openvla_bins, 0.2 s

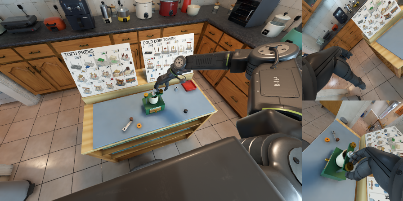R 67 -67 651, 3 58 81, -100 6 -1, 30, tips 12 18 105, 20 60 105, 5 60 106, -9 34 52, -19 33 46. L -547 125 251, 0 58 81, 29 78 -56, 81, tips 13 10 103, 18 -89 104, 3 -89 105, -11 -90 102, -24 -88 86. Base. Head -17 54. Camera 1464, 0 -58 -81

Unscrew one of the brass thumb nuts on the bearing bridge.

128 128 128 128 158 169 95 128 128 128 128 128 128 128 128 128 128 128 129 129 128 129 128 128 128 128 128 128 255 128 128 128 128 128 128 128 128 128 128 128 128 128 128 128 128 128 128 128 128
